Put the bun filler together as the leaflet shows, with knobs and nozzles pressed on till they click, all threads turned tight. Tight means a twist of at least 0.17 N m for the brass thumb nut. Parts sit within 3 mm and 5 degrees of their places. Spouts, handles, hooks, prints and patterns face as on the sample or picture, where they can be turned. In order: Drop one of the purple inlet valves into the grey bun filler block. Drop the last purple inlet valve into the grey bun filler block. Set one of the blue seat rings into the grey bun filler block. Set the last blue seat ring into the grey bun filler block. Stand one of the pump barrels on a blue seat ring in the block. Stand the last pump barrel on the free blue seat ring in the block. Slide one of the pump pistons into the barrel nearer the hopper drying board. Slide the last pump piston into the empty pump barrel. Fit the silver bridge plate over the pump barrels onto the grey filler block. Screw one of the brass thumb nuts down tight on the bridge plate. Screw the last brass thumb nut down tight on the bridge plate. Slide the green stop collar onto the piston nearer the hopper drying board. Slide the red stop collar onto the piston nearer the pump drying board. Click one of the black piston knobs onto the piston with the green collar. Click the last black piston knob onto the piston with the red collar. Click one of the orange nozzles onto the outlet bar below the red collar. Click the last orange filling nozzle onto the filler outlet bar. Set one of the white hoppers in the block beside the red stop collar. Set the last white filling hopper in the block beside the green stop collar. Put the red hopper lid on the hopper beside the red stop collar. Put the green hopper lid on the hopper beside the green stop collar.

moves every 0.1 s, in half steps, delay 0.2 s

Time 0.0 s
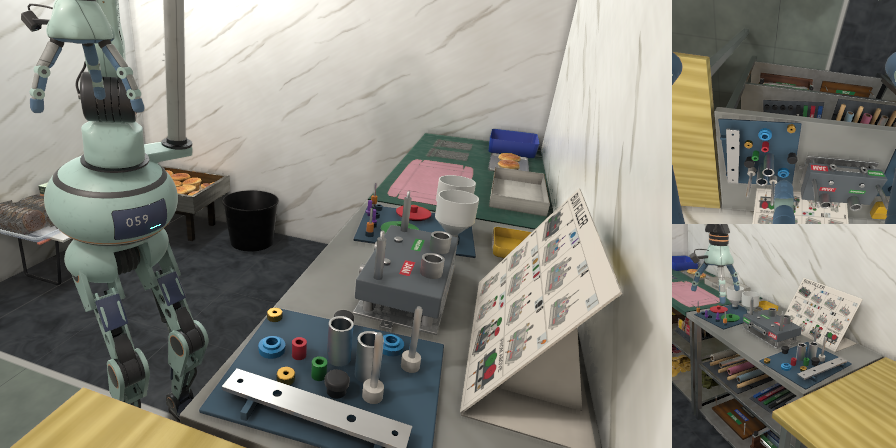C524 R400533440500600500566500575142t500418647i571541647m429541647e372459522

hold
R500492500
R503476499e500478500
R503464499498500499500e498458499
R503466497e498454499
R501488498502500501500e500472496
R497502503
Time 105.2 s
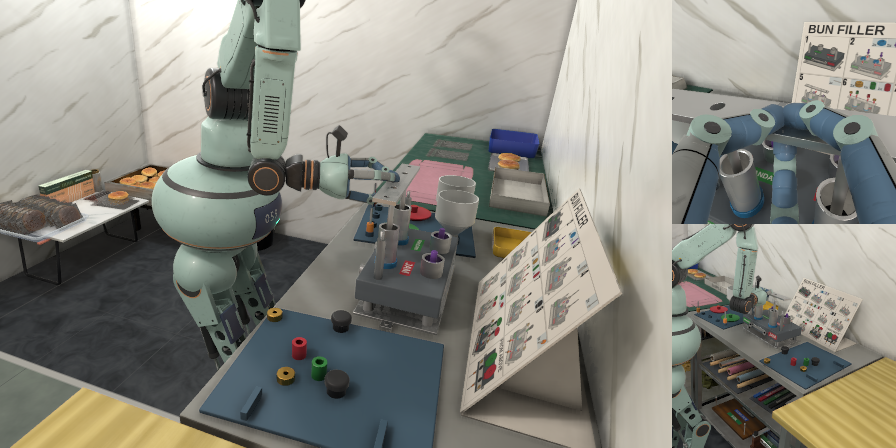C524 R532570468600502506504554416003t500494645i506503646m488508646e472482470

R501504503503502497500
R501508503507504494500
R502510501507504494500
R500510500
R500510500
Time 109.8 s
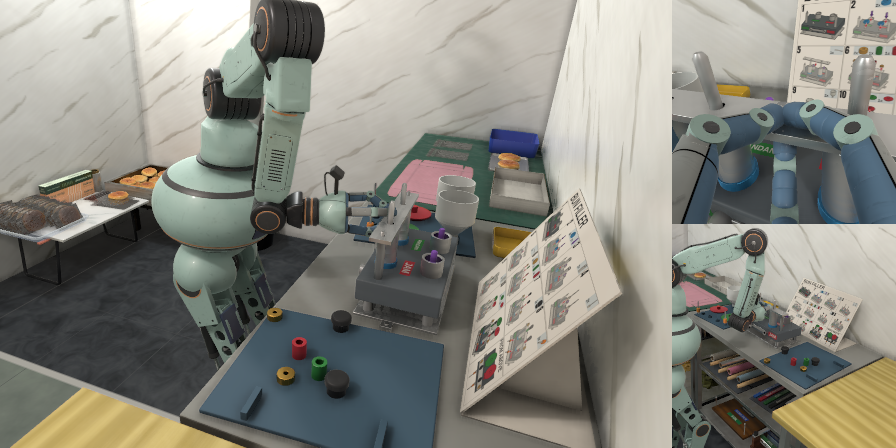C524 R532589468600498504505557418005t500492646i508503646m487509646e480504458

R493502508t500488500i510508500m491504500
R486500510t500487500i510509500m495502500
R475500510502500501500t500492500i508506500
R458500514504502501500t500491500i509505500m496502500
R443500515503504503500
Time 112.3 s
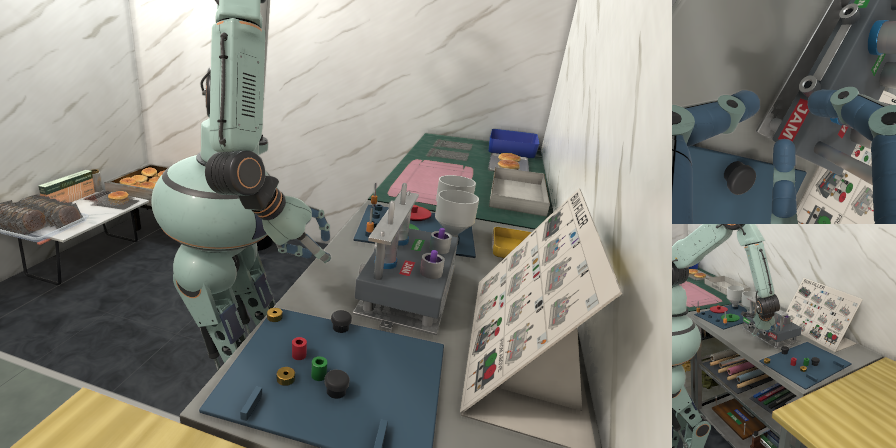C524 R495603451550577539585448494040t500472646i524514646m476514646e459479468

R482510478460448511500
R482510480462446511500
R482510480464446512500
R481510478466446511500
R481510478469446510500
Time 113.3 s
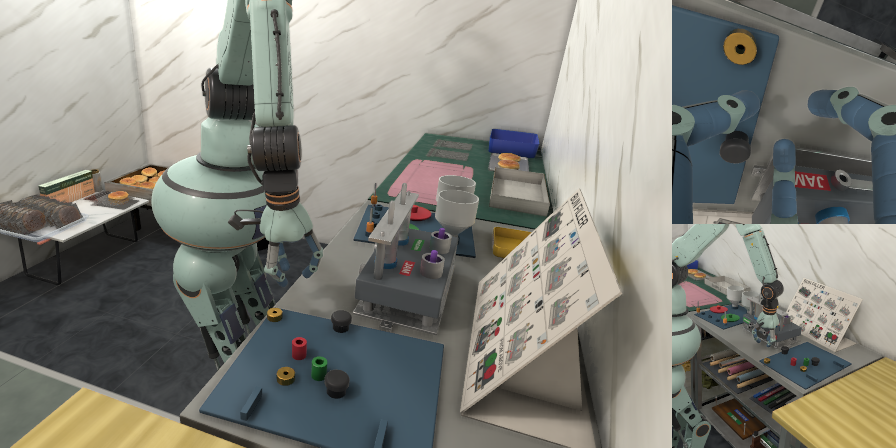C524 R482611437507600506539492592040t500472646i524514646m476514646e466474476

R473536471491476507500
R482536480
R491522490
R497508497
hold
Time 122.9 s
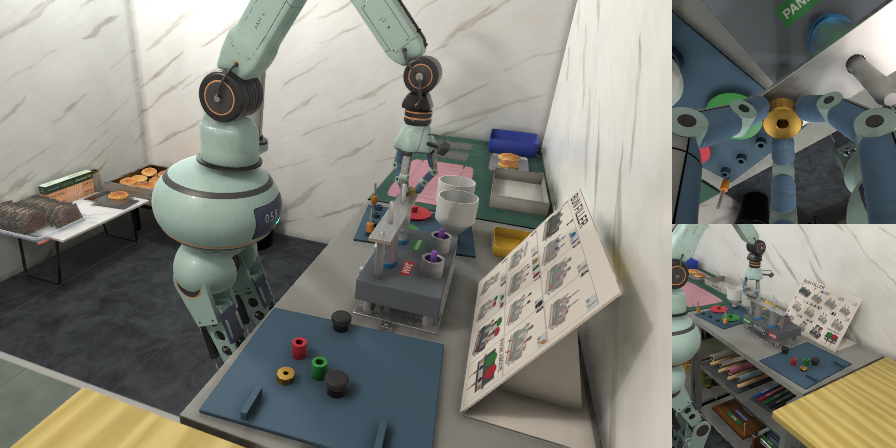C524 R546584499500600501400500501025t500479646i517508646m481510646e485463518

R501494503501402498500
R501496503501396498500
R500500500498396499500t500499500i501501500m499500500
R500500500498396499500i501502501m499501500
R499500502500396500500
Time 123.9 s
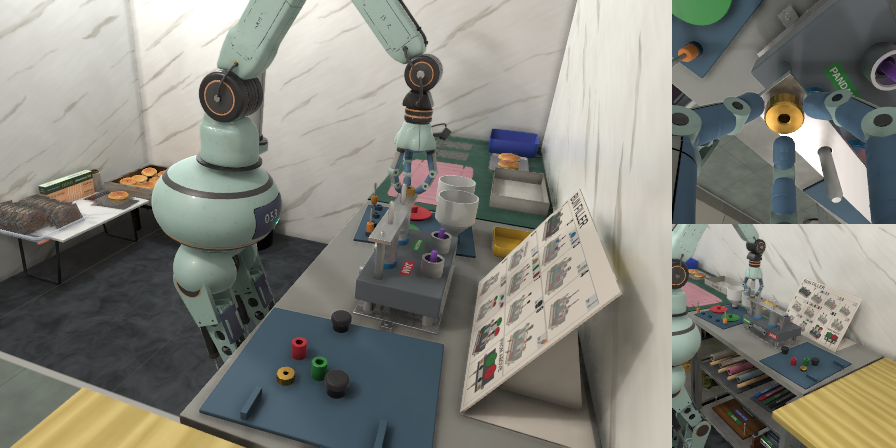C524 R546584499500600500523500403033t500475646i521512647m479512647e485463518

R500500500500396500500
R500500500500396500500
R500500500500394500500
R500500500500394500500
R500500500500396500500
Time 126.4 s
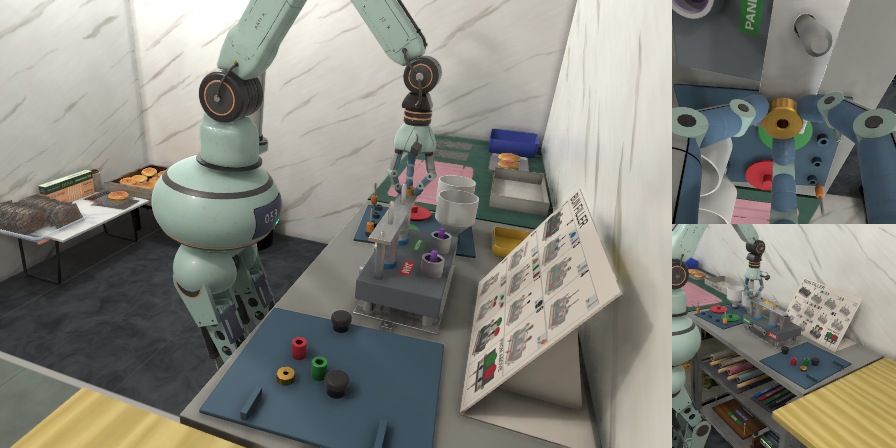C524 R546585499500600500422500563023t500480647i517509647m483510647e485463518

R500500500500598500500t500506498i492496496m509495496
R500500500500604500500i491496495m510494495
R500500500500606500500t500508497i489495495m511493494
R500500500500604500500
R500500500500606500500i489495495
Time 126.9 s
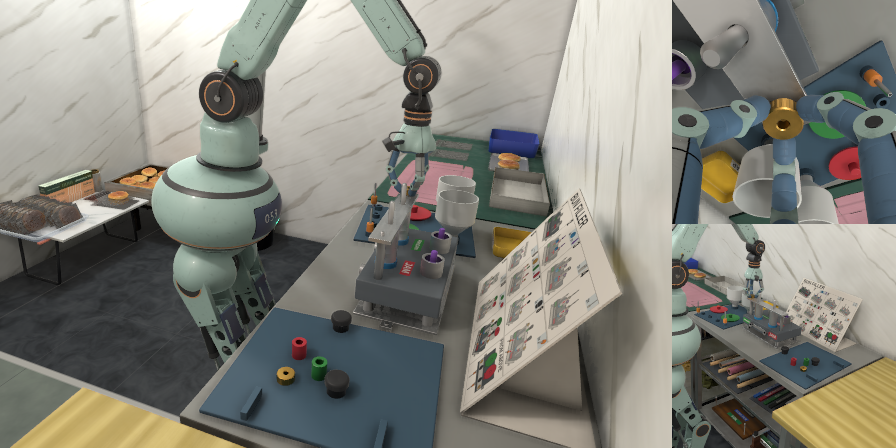C524 R546585499500600500496500600023t500480646i517509646m483510647e485463518

R500500500500604500500
R499500497500606500500
R499500497500606500500
R498500499502604501500
R498500499502604501500
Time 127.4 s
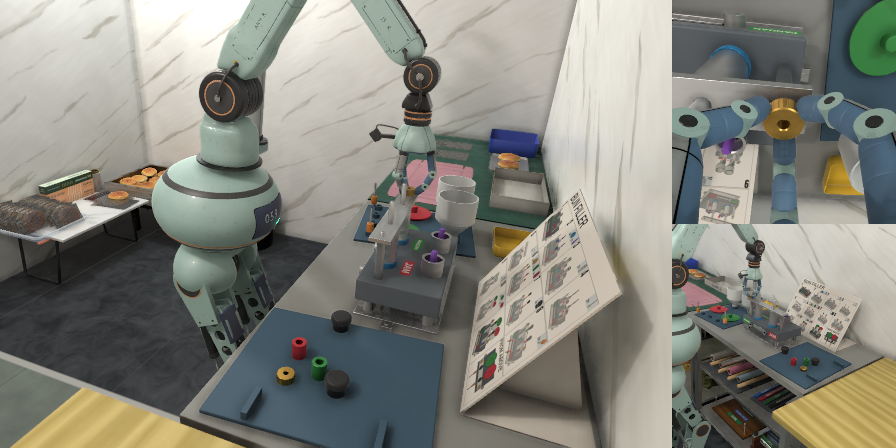C524 R546585499500600499582500557023t500481646i517509646m483510646e485463518

R499500497500604500500
R499500497500606500500
R498500499500604500500
R498500499500606500500
R498498499500606500500i488496495
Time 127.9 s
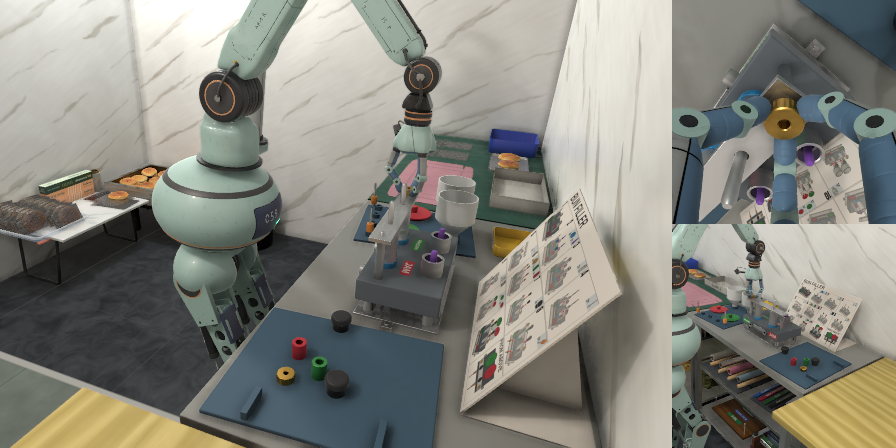C524 R547585499500600500593500463023t500481646i517509646m484511646e486463518

R498498499500606500500
R498500499500604500500
R498500499500604500500
R496500499500606500500
R496500499500604500500
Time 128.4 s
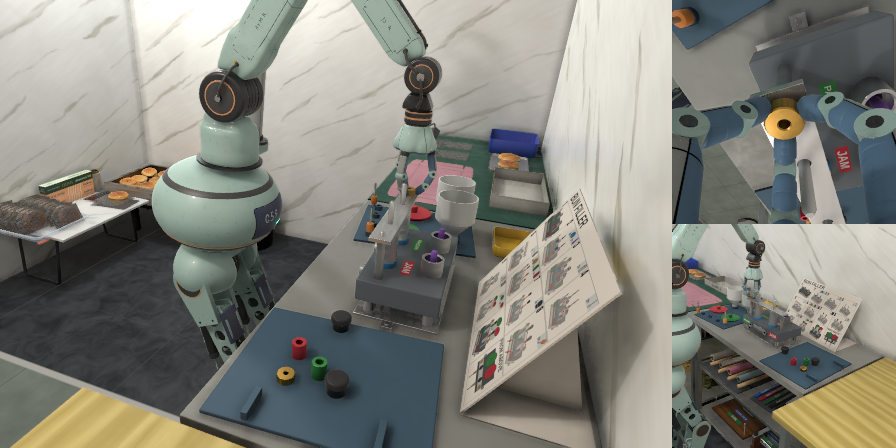C524 R547585499500600500518500402023t500481646i517509646m484510646e486463518

R498500499500606500500
R498500499502606501500i487497495
R498498499500606500500
R497498501500602500500
R497500501500604500500t500506497i491498496m508495496
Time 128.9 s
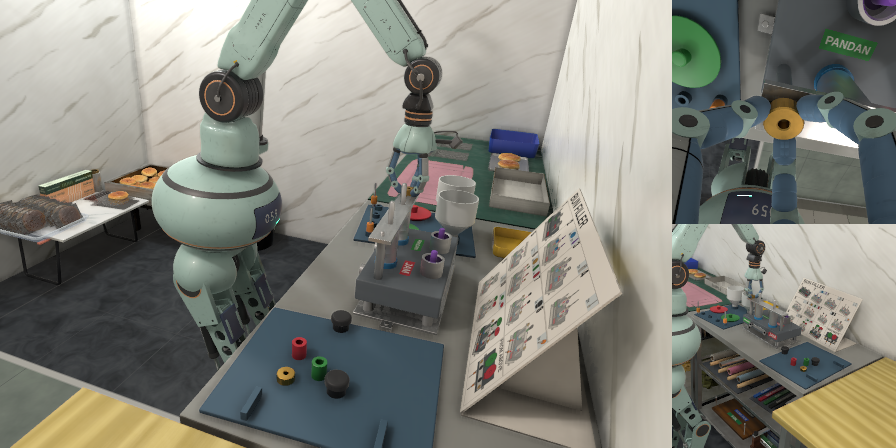C524 R547585499500600500427500431023t500480646i517509646m483510646e486463518

R497500501500592500500t500502499i497499499m503498499
R497498501500566500500t500499500i501500500m499501500
R497498501500512500500t500497500i503502500m497502500
R500496500500456500500t500496500i503503500m497502500
R500494500500418500500
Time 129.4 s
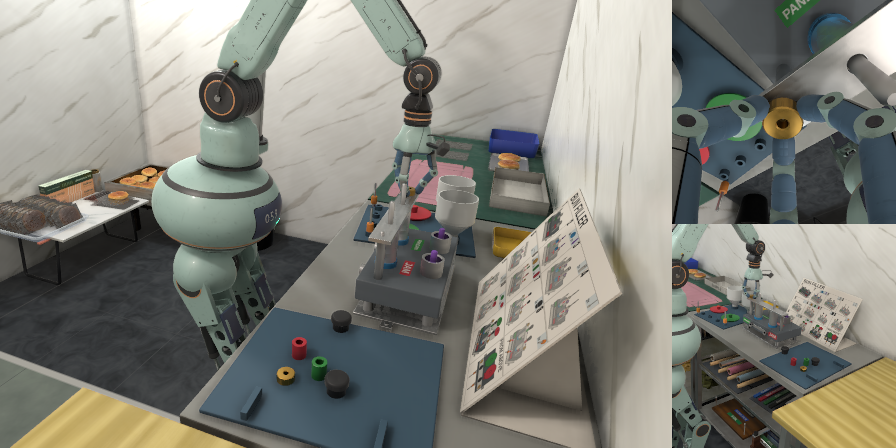C524 R546585499500600500400500501026t500479647i518509647m482510647e485463518

R500496500500398500500i502501500
R500498500500394500500i502501500m499501500
R500500500500394500500m499501500
R500500500500392500500
R500500500500392500500
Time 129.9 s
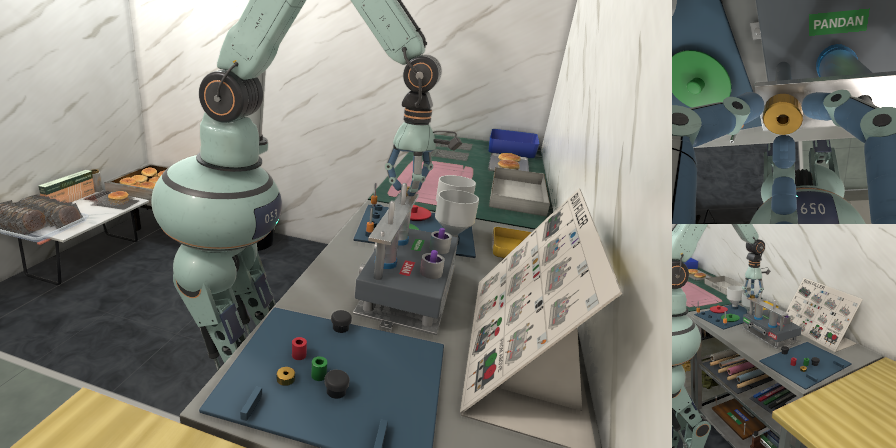C524 R546584499500600500432500427033t500475646i521512646m479512646e485463518

R500500500500390500500
R500500500500394500500
R500500500500394500500
R500500500500394500500
R500500500500392500500
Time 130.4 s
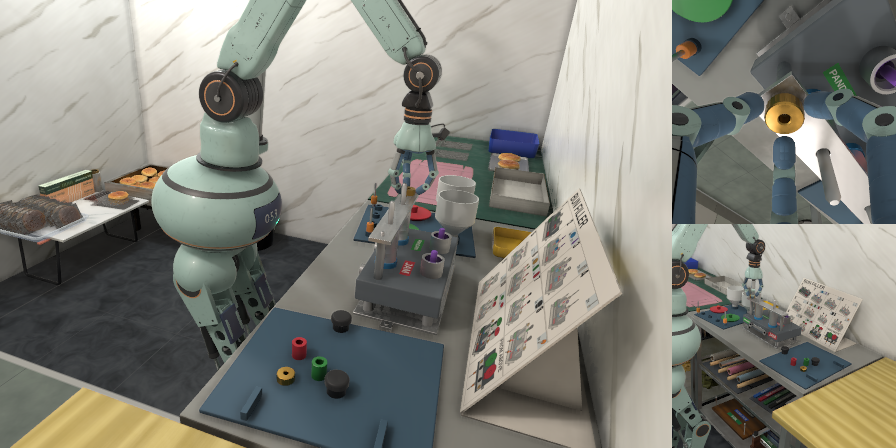C524 R546584499500600500527500404034t500475646i522512647m479513647e485463518

R500500500500394500500
R500500500500394500500
R500500500500392500500
R500500500500392500500
R500500500498394499500
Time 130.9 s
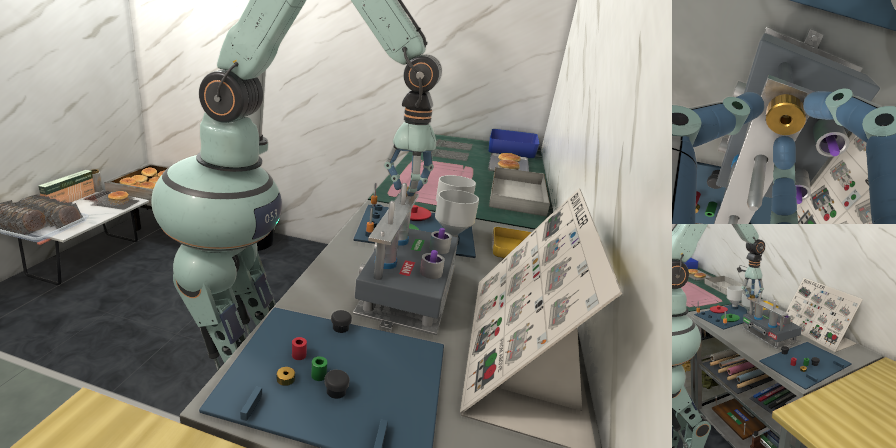C524 R546584499500600500596500473034t500475646i522512647m479513647e485463518

R500500500498392499500
R500500500500392500500
R500500500500392500500
R500500500500392500500
R500500500500392500500
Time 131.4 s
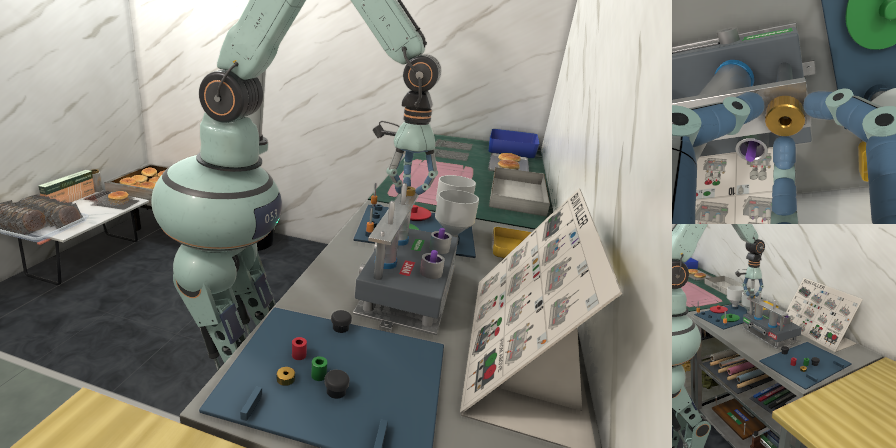C524 R546584499500600500574500567034t500475646i522512647m479513647e485463518

R500500500500394500500
R500502500498394499500
R500504500498392499500
R500504500500392500500
R500504500500396500500t500505500i496498500m504497500
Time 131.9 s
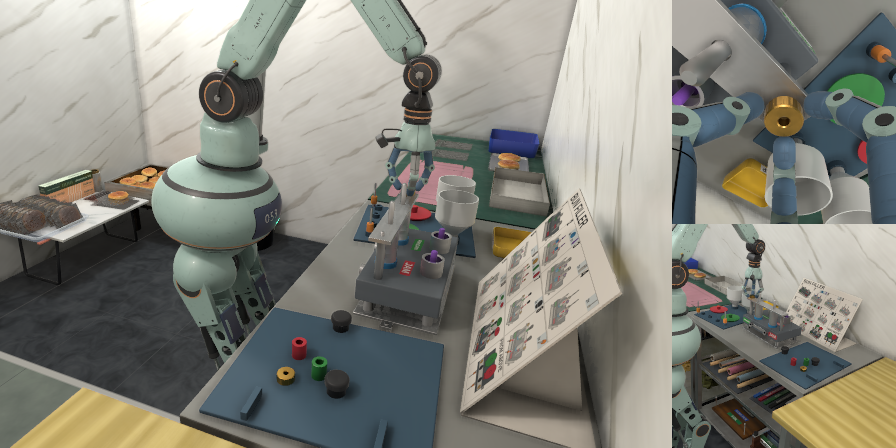C524 R546584499501600500481500598034t500475646i522512647m479513647e485463518

R500502500500406500500
R500502500500426500500t500505500i496498500
R500500500500458500500t500501500i496498500m504497500
Rt500499500i496498500m501500500
R500500500498498499500i496498500
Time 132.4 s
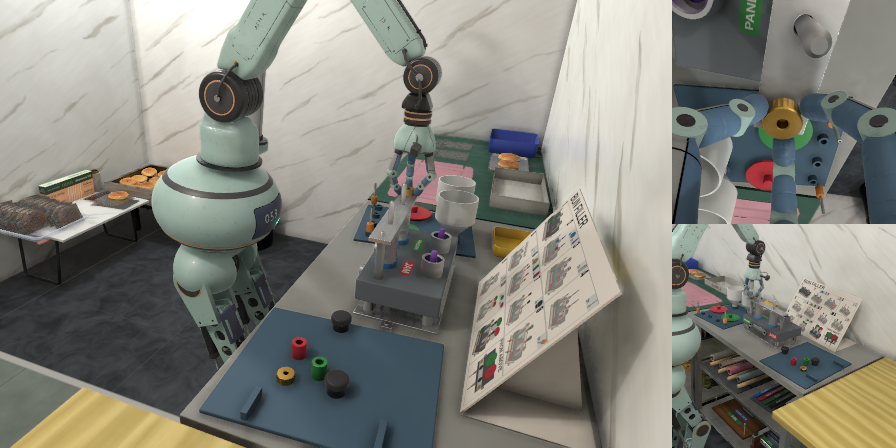C524 R546585499500600500415500553026t500479647i518510647m481510647e485463518

Rt500503499i498499499m503498499
R500500500500500500500t500507498i494497497m508496497
hold
R500502500500506500500t500507498i492496496m510495496
R499500502500530500500
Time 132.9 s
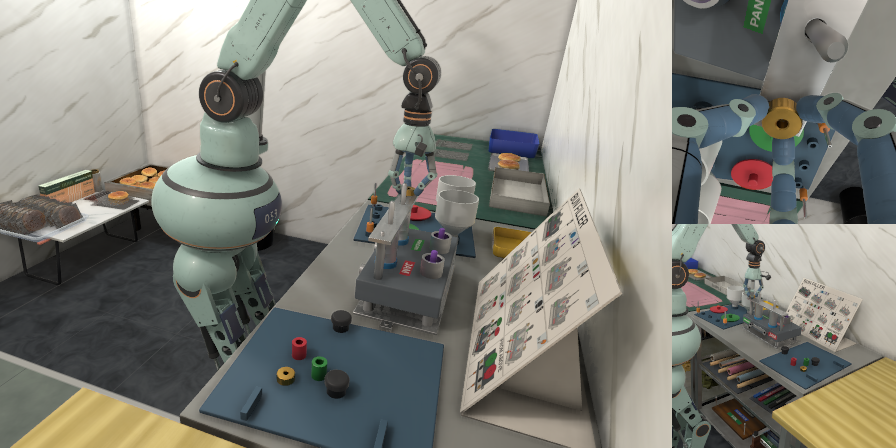C524 R546585499500600500414500551024t500480647i516509647m482510647e485463518

R499500502500558500500
R500500500500584500500t500506497
R500500500500600500500
R500500500500608500500t500508497i490496495m510494495
R500500500500606500500i489495494m511493494
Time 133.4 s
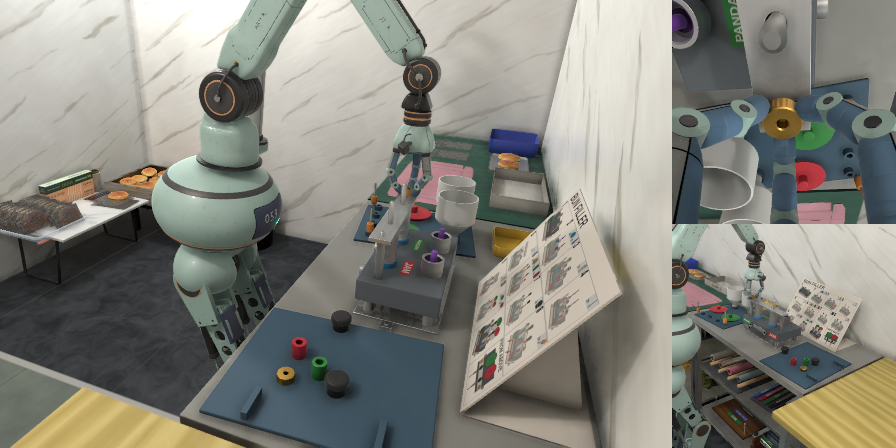C524 R546585499500600500458501591023t500480647i516509647m483510647e485463518

R500500500500606500500t500509497m512492494
R501500498502606501500i488495495
R501500498502606501500t500508496
R500500500500610500500i489496495
R500500500500606500500i488495494
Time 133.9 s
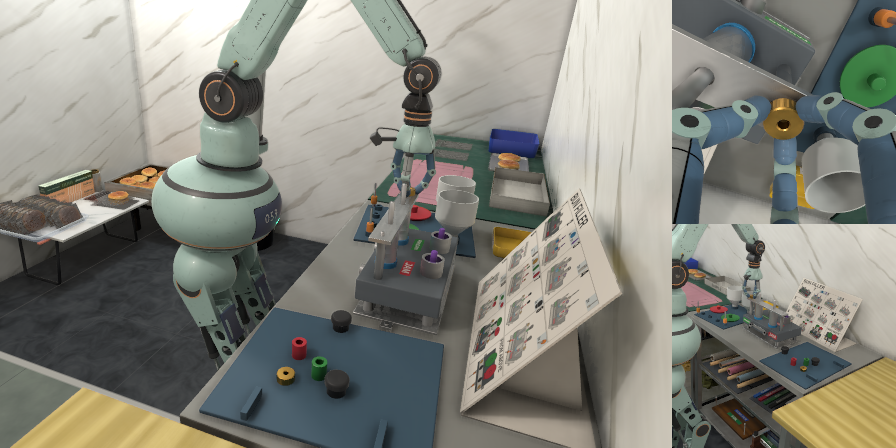C524 R546585499500600500555500583023t500481646i517509647m483511647e486463518

R499500497500606500500
R499500497500608500500
R498500499500608500500
R499500497500608500500
R499500497500604500500t500507497i488496495m511491494
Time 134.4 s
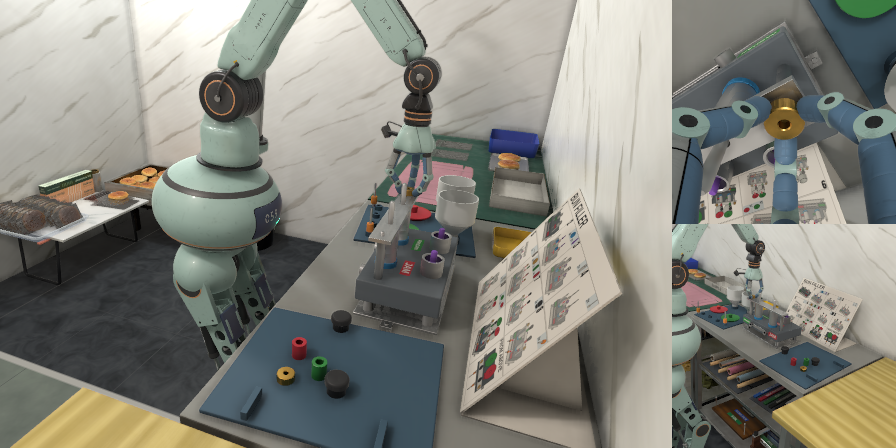C524 R546585499500600500600500496023t500481646i517509646m484511647e486463518

R498500499500606500500
R498500499500608500500
R499500497500608500500
R498500499500608500500
R496500499500606500500
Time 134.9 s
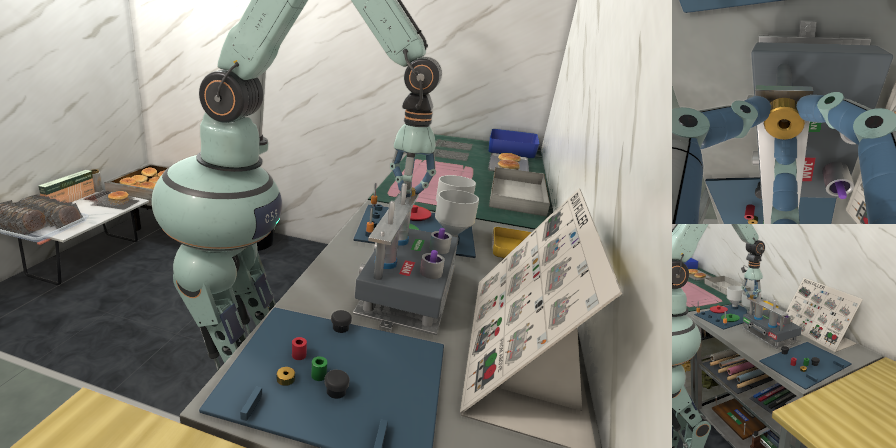C524 R547585499500600500550500414023t500481646i517509646m484511647e486463518

R496500499500606500500i487497494
R498500499500606500500
R498500499500606500500
R496500499501606498500
R497500501501606498500
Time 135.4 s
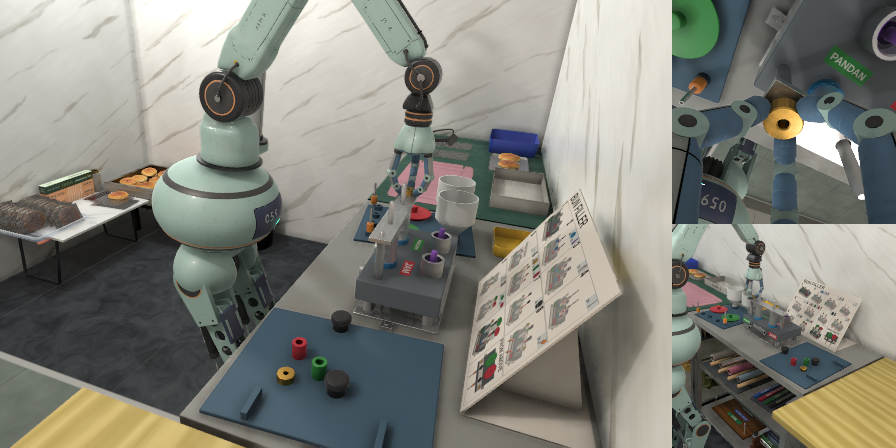C524 R547585499500600500453500412023t500480646i517509646m484510647e486464518

R497500501502608501500
R497500501502606501500t500506498i490498497m508494496
R497500501500594500500t500502499i497499499m503498499
R497500501500568500500t500499500i501501500m499501500
R499498502500512500500t500497500i503502500m497502500
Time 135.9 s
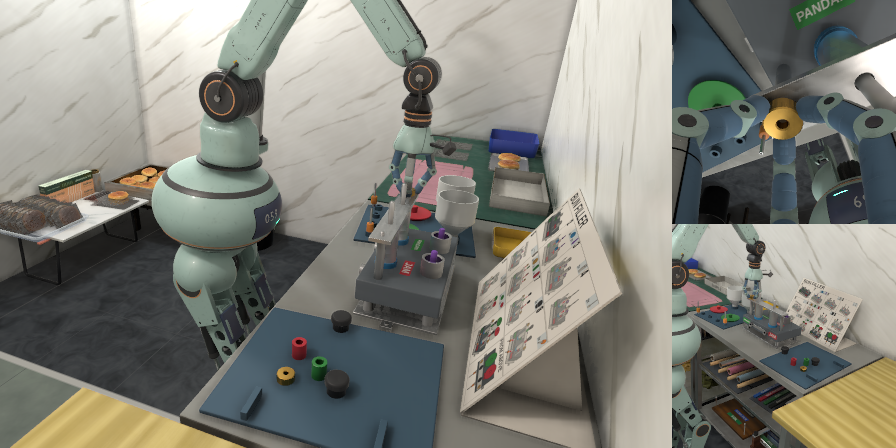C524 R546585499501600500401501488023t500479647i517509646m483510647e485463518

R500496500499454502500t500496500i503503500m496502500
R500496500500418500500
R500496500500402500500
R500496500500394500500i502501500
R500498500500392500500
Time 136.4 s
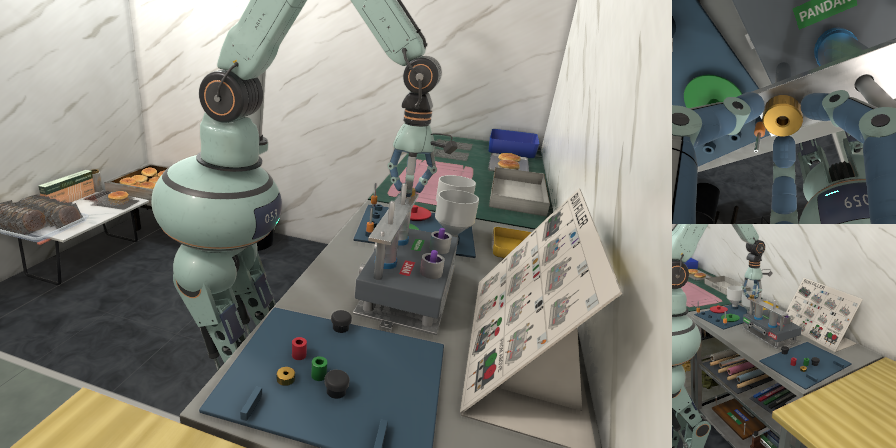C524 R546584499500600500414500450032t500475647i520511647m479512647e485463518

R500500500500392500500m499500500
R500500500500392500500
R500500500500394500500
R500500500500392500500
R500500500500392500500
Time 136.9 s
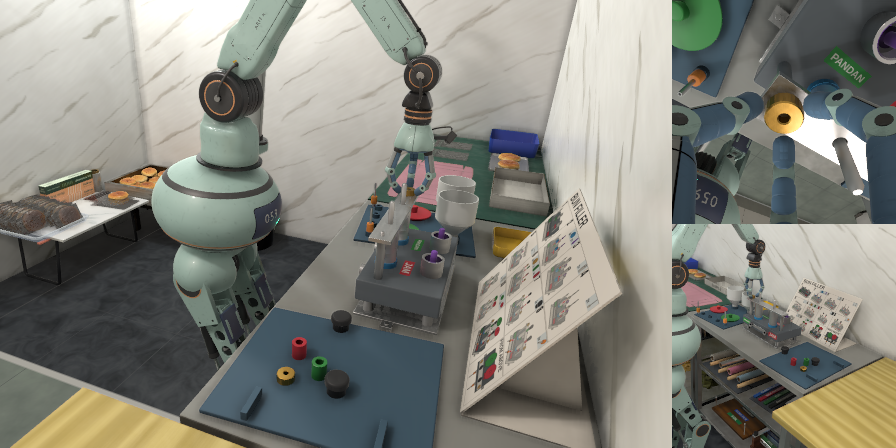C524 R546584499500600500497500400034t500475647i522512647m478512647e485463518

R500500500500394500500
R500500500500394500500
R500500500500392500500
R500500500500392500500
R500500500500394500500
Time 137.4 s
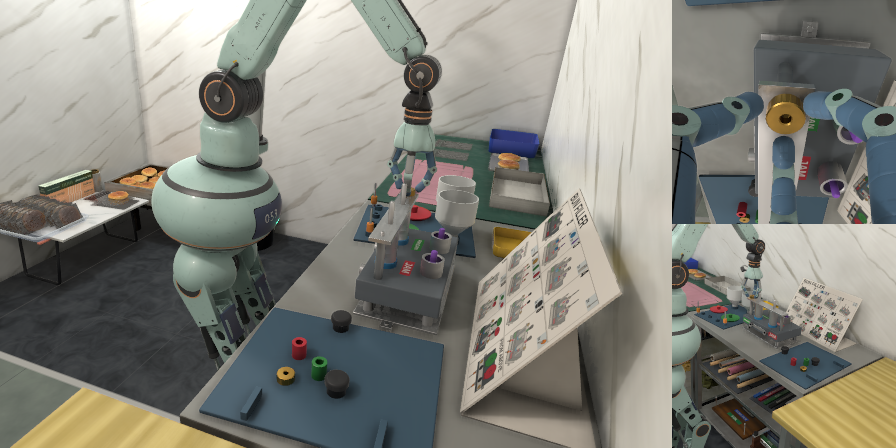C524 R546584499500600500589500454034t500475647i522512647m478512647e485463518

R500502500500392500500
R500502500500392500500
R500500500500392500500
R500500500500396500500
R500500500500394500500
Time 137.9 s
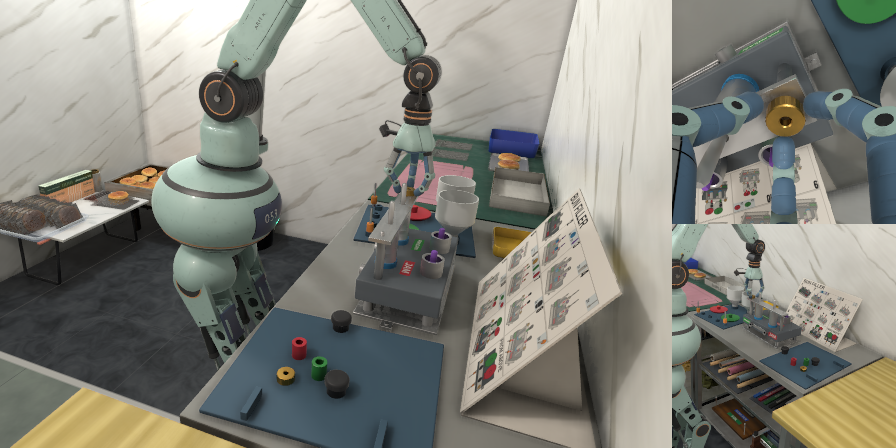C524 R546584499500600500590500543034t500475647i522512647m478512647e485463518

R500500500498392499500
R500500500498392499500
R500500500500392500500
R500502500500392500500
R500504500500392500500
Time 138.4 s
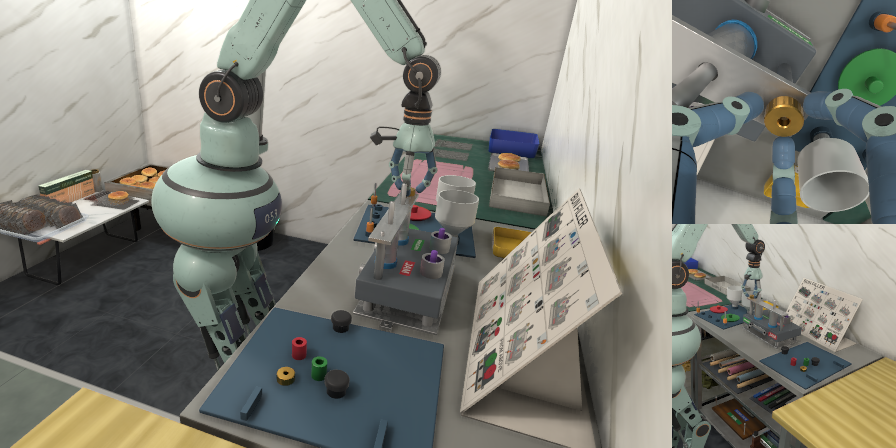C524 R546584499500600500511500599034t500475647i522512647m478512647e485463518

R500504500500394500500
R500504500500398500500t500505500i496498500m505497500
R500502500498408499500
R500500500498428499500t500505500i496498500m505497500
R500500500500458500500t500501500i496498500m506497500
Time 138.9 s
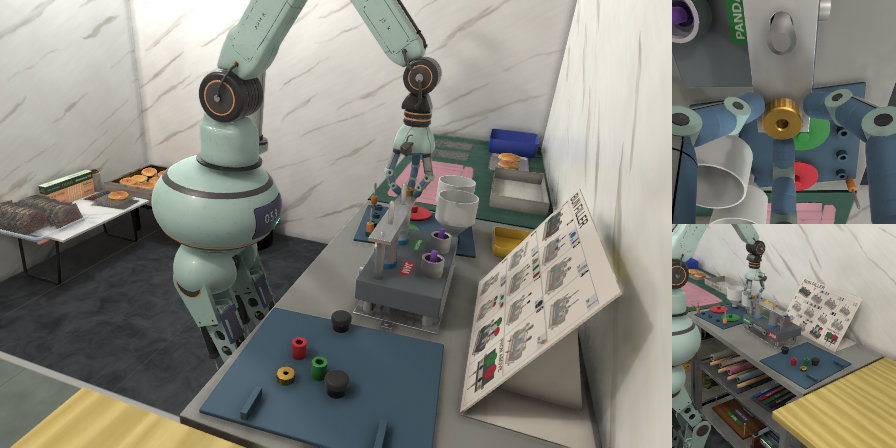C524 R546585499500600500425500566028t500478647i519511647m481511647e486463518

Ri496498500m501500499
R500500500500498500500i496498500
Rt500504498i497499498m506497497
R500500500500506500500t500507497i494497496m511494495
R500500500500530500500t500508497i493496496m512493495
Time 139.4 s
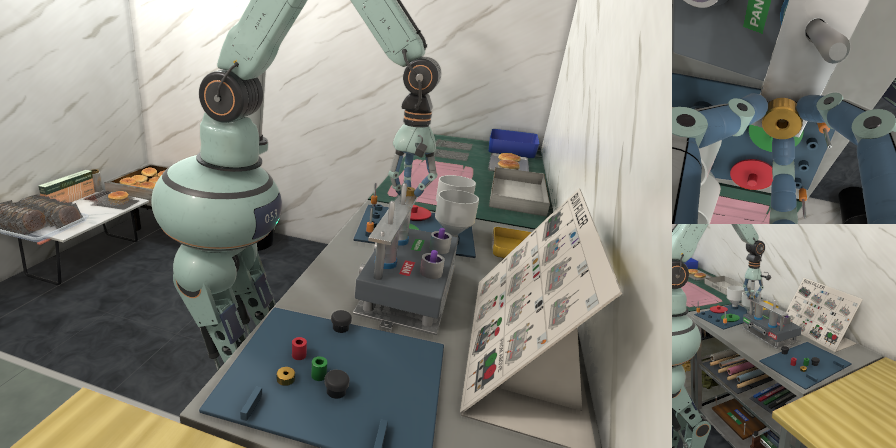C524 R546585499500600500413500550025t500478647i516509647m481510647e486463518

R500500500500558500500m511494496
R500500500500584500500
R500500500500600500500i491497497m510493496
R500500500500606500500t500508497i490496496m511492495
R500500500500606500500i489495495m512491494
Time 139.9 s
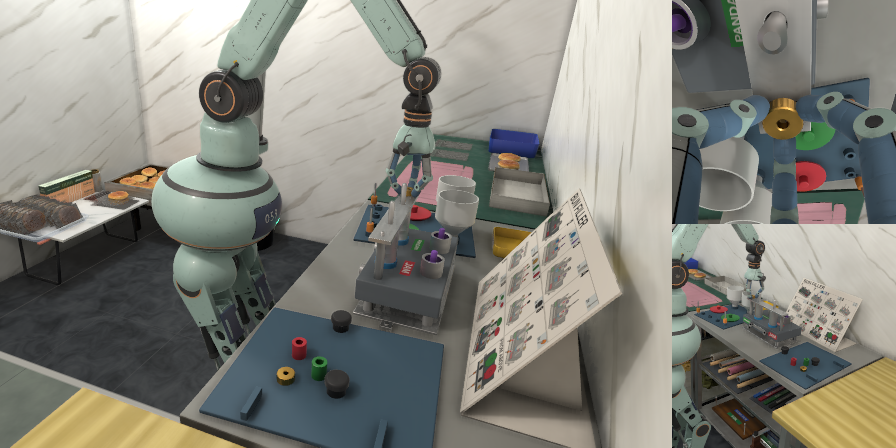C524 R546585499500600500457500591023t500480646i517509646m483510647e486463518

R500500500500608500500t500509496i488495494
R498500499500608500500m512490493
R499500497500608500500
R499500497500606500500t500508497
R499500497500608500500
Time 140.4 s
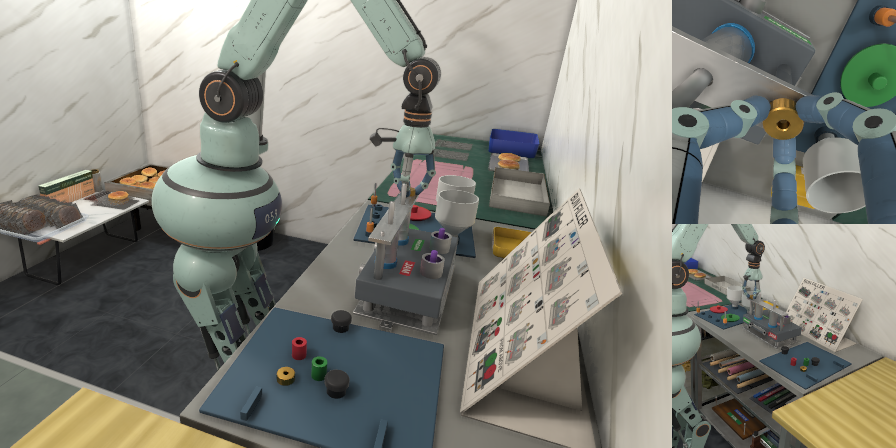C524 R546585499500600499563500578023t500480646i516509646m483510647e486463518

R499500497502606501500
R499500497502608501500
R498500499500606500500
R498500499500608500500
R498500499500606500500
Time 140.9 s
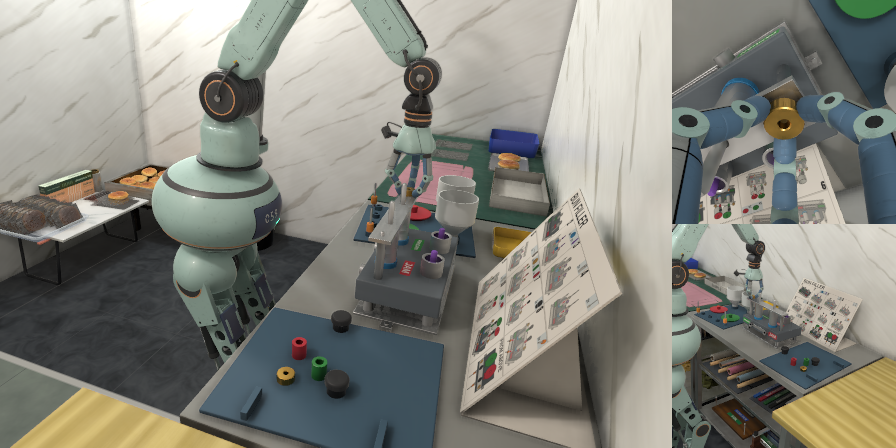C524 R547585499500600500600500497023t500480646i517509646m484510647e486463518

R498500499500608500500
R498500499500610500500
R498500499502606501500i487496494
R496500499502608501500
R496500499500608500500
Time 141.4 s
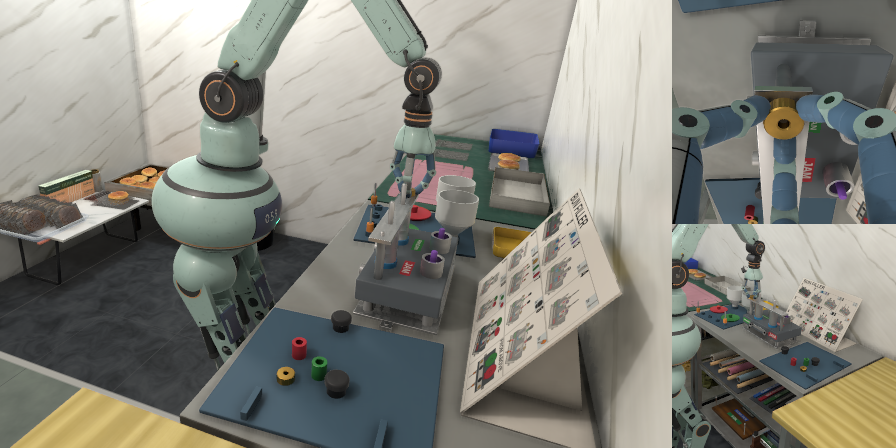C524 R547585499500600500550500414023t500480646i517509646m484510647e486464518

R498500499500608500500
R498500499500606500500m511490494
R498500499500606500500
R497500501500606500500
R497500501500608500500
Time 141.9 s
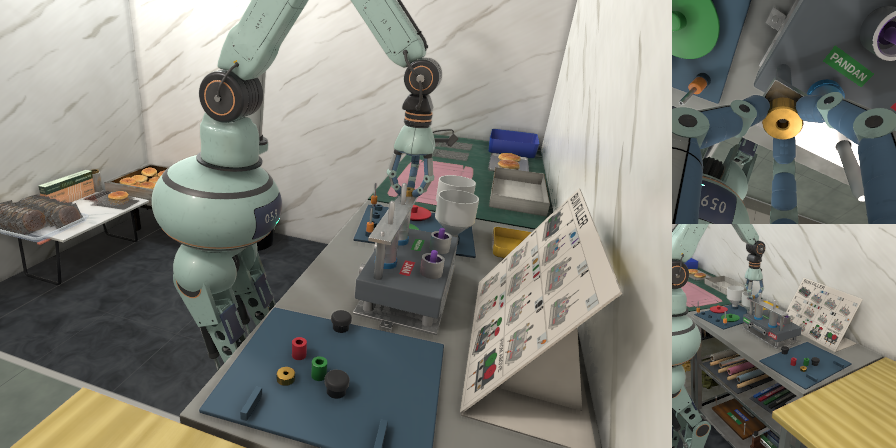C524 R547586499500600500453500412023t500480647i517509646m484510647e486464518

R497500501500606500500
R497500501500604500500t500507497i490498496m508492496
R497500501500592500500t500502499i497499499m503497499
R499500502500570500500t500499500i501501500m499501500
R500498500500514500500t500497500i503502500m497502500
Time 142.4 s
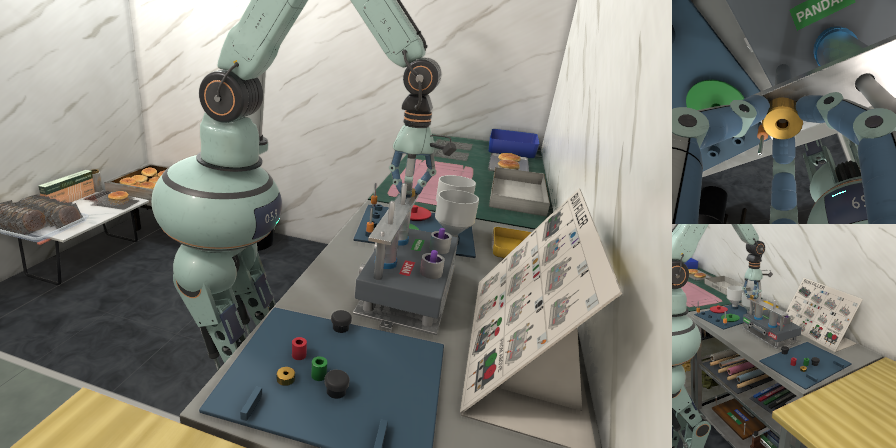C524 R546586499500600500400500495024t500479647i517509646m483510647e486463518

R500496500500456500500t500496500i504503500m496502500
R500494500500418500500
R500496500500400500500t500499500m497502500
R500498500500392500500i501501500
R500500500500396500500
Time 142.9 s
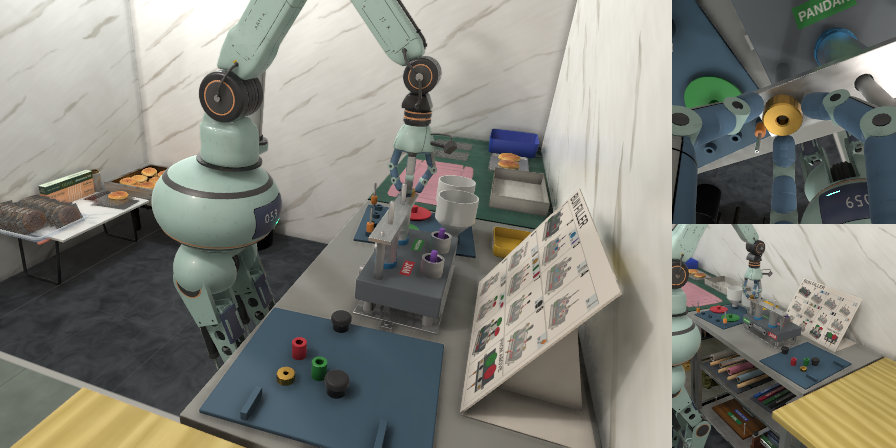C524 R546585499500600500414500449033t500475647i521511646m479512647e485463518

R500500500500394500500i500501500
R500500500500394500500
R500500500500394500500
R500500500500392500500
R500500500500392500500
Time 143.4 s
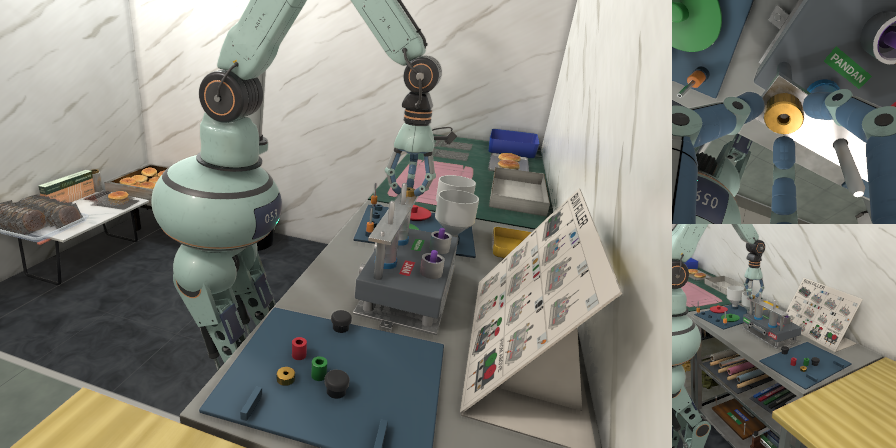C524 R546585499500600500507500400034t500475647i521512646m478513647e485463518

R500500500500394500500
R500500500500394500500
R500500500500394500500
R500500500500394500500
R500500500500394500500
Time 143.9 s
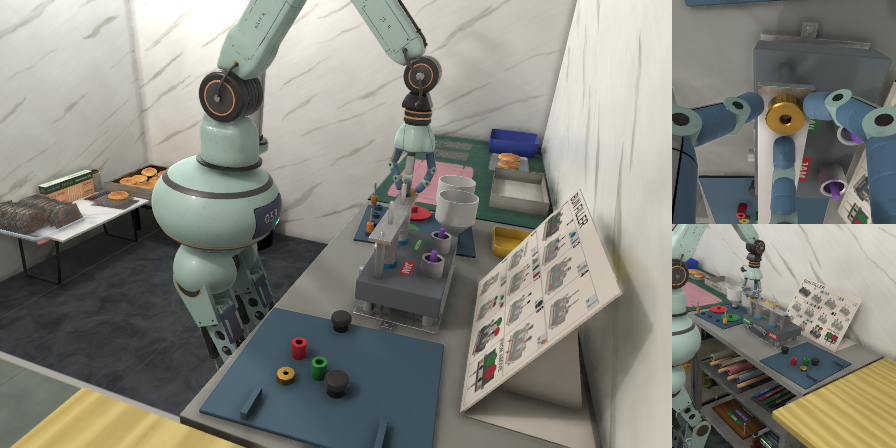C524 R546585499500600500584500446034t500475647i521512646m478513647e485463518

R500500500500392500500
R500500500500392500500
R500500500500392500500
R500500500498392499500
R500500500498394499500
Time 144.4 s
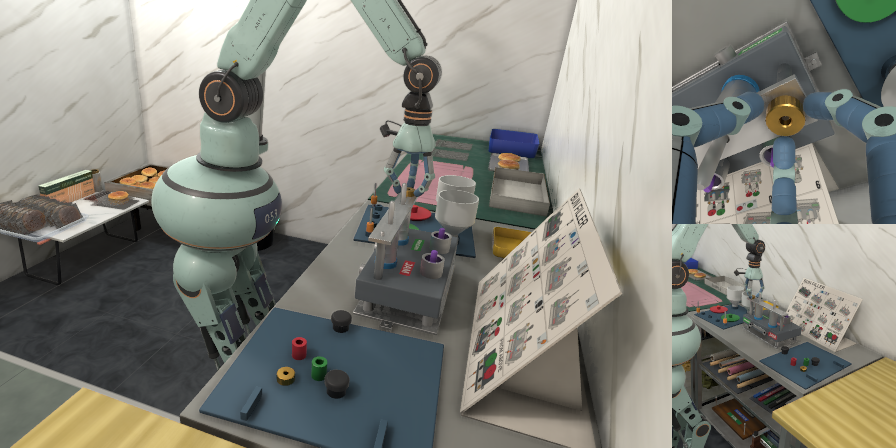C524 R546584499500600500591500542034t500475647i521512646m478513647e485463518

R500500500500392500500
R500500500500392500500
R500500500500394500500
R500502500500392500500
R500504500500394500500
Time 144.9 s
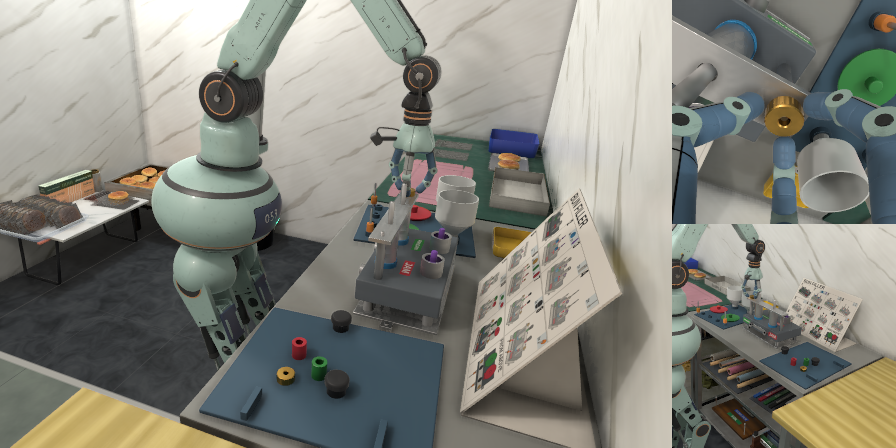C524 R546584499500600500512500599034t500475647i521512646m478513647e485463518

R500504500498394499500
R500504500498396499500t500506500i496498500m505497499
R500502500500408500500
R500502500500426500500i496498500m505497499
R500500500500458500500t500500499i496498500m504497500
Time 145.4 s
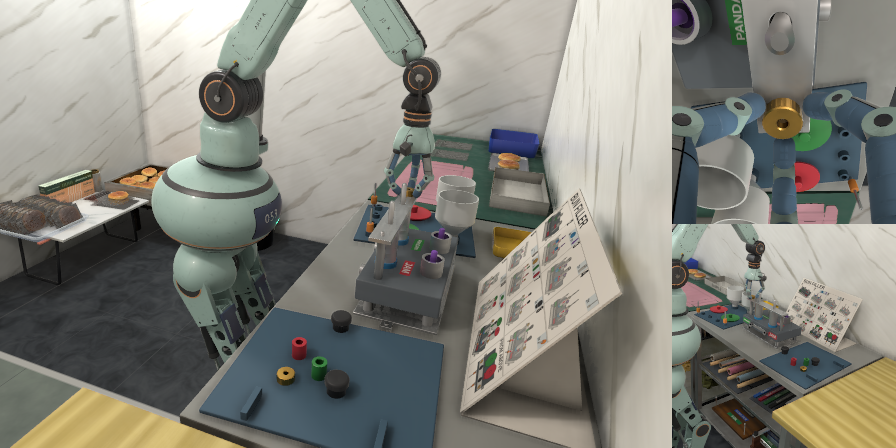C524 R546585499500600500425500566028t500479647i519511646m481511647e486463518

R499500502500486500500i496498500m500499500
Ri496497500
Rt500505499i497498499m504498498
R500500500500506500500t500509497i493497496m509496496
R502500501500530500500t500514495i488493493m515492493
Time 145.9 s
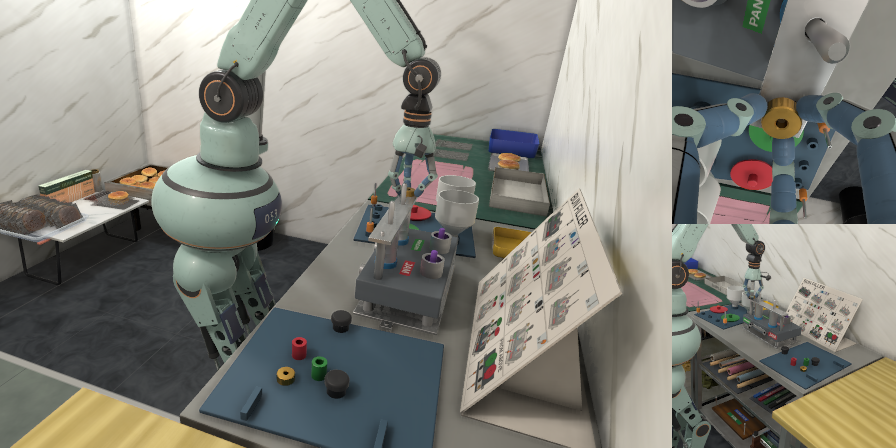C524 R546585499500600500414500551025t500478647i516509647m481510647e486463518

R500500500500558500500t500517492i482490489m519489489
R500500500500582500500t500516493m518488489
R500500500500600500500t500516492i480490488m519487488
R500500500500606500500t500518491i478489486m521485486
R500498500500608500500t500520490i475488484m524484484
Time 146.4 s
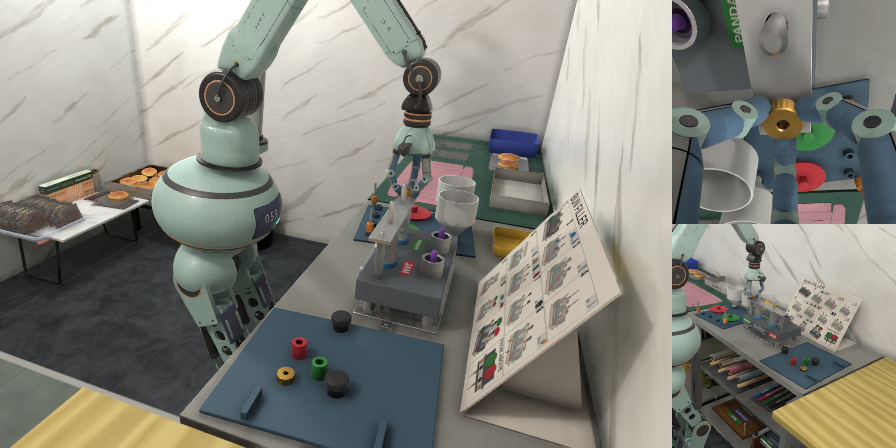C524 R546586499500600500467500595022t500481646i516508646m484511646e486464518

R500498500500606500500t500520489i474487483m525483483
R500498500500606500500
R500498500500606500500i474488483
R501498498500608500500
R501498498500606500500
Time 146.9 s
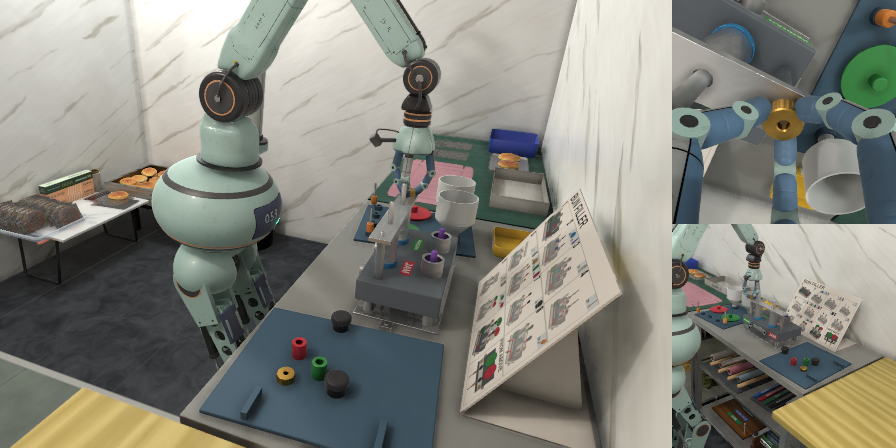C524 R546586499500600499555500583021t500481646i516508646m484511646e486463518

R501498498500608500500
R499498497500608500500
R499498497501608498500
R499498497501608498500
R499498497502606501500
